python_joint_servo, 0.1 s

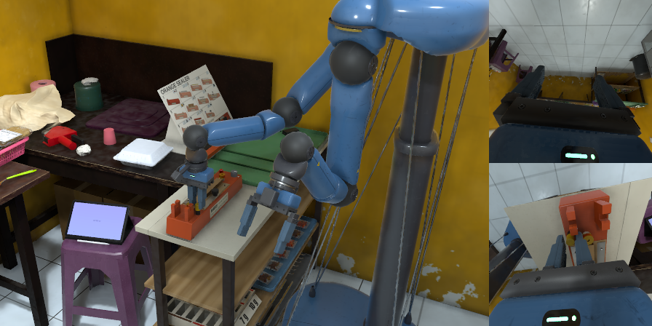R joints -44 42 50 0 -92 144, 506 192 103, 0 0 -100, 98 -18 0, 22. L joints 66 -7 145 0 -104 0, 228 544 258, 23 51 -83, -91 41 0, 94. Torso joints 681. Base. Camera 35 1485 932, 22 -87 -45, -97 -25 2
right.servo_j([-0.762, 0.733, 0.879, 0.002, -1.611, 2.511])
right.gripper.move(0.022)
left.servo_j([1.149, -0.117, 2.531, 0.002, -1.813, 0.003])
left.gripper.move(0.094)
torso.move(0.681)
base.move(0.000, 0.000, 0.000)

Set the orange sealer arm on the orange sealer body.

right.servo_j([-0.761, 0.730, 0.899, 0.002, -1.628, 2.506])
